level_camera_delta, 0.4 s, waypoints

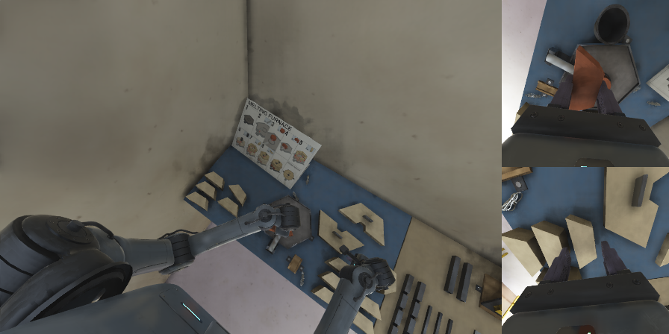R 395 882 -51, 0 100 0, 60 0 80, 58. L 122 836 106, 0 100 0, 27 0 96, 45. Base. Camera 973, 0 91 41, 100 0 0

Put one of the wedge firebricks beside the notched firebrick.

R500500500 L509529476500538500488
